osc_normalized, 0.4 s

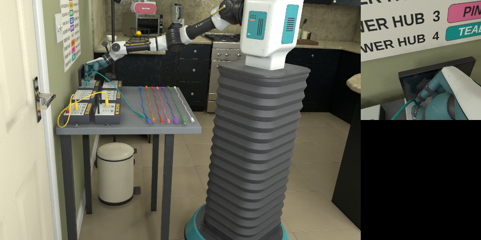R 446 -745 930, 58 27 -77, 42 -91 0, 0, tips 16 36 124, 17 51 126, 6 45 63, -10 43 56, -22 42 51. Base. Camera 1242 800 1338, -65 -68 -34, -73 68 6

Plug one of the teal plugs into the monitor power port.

[-0.005, -0.001, -0.015, 0.000, 0.000, 0.000, 1.00, 0.000, 0.000, 0.000, 0.000, 0.000, 0.000, 0.000, 0.000, 0.000, 0.000, 0.000, 0.000, 0.000, 0.000, 0.000, 0.000, 0.000, 0.000]
